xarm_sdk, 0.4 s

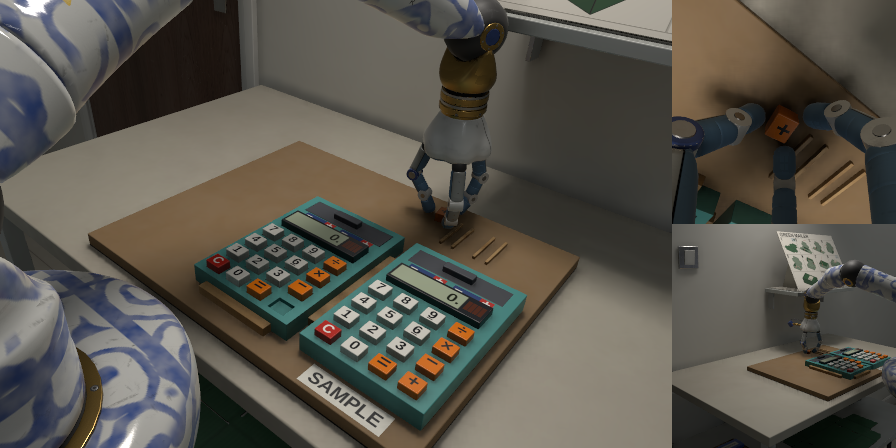R 655 -29 838, 3 0 -100, 13 -99 1, 33, tips 0 -24 147, 21 12 147, -21 13 147. Base. Camera 17 -328 1252, 66 51 -55, 64 -77 5
arm.set_servo_cartesian([655.0, -29.4, 838.3, 179.7, -1.9, 7.4])
arm.set_gripper_position(197)
arm.move_thumb(0.0, -24.3, 146.7)
arm.move_index(21.4, 12.4, 146.8)
arm.move_middle(-20.9, 12.5, 146.7)
base.move(0.0, 0.0, 0.0)

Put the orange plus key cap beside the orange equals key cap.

arm.set_servo_cartesian([655.7, -30.1, 839.1, 179.7, -1.9, 6.9])
arm.set_gripper_position(42)
arm.move_thumb(0.0, -15.2, 146.8)
arm.move_index(12.8, 7.3, 146.9)
arm.move_middle(-13.1, 7.4, 146.8)
base.move(-0.1, 0.1, 0.0)
